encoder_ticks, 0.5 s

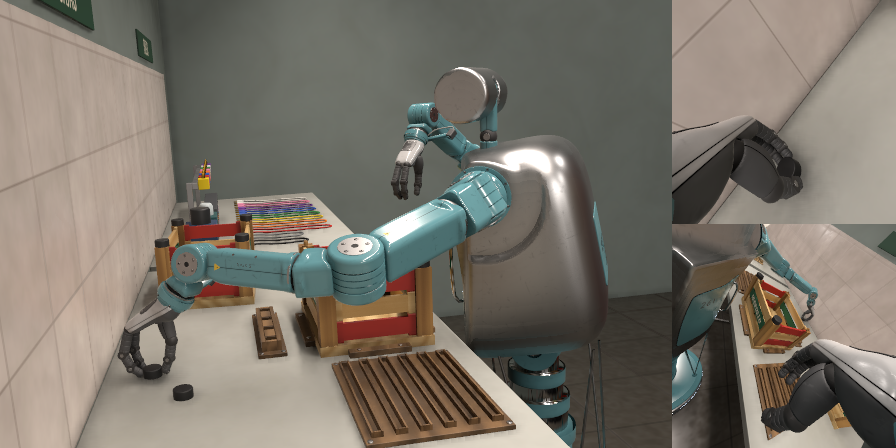R joints 84 69 -35 134 117 -85 -4, 340 -205 1071, 0 0 -100, 29 96 0, 48, tips 15 15 124, 21 78 125, 4 78 125. L joints 70 63 -51 65 63 -58 17, 615 556 870, 0 0 -100, -96 -30 0, 27, tips 15 -25 124, 21 -67 125, 4 -69 125. Torso joints 227. Base. Camera -135 1479 1338, 37 -91 -19, -93 -37 -5
3008,2828,1649,3567,3381,1081,2007,48,15,15,124,21,78,125,4,78,125,2841,2763,1472,2791,2764,1389,2240,27,15,-25,124,21,-67,125,4,-69,125,227,0,0,2048

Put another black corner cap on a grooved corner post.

3008,2828,1649,3567,3381,1081,2007,48,15,15,124,21,78,125,4,78,125,2846,2828,1495,3040,2780,1286,2318,12,15,-32,123,21,-62,124,4,-65,124,227,0,0,2048
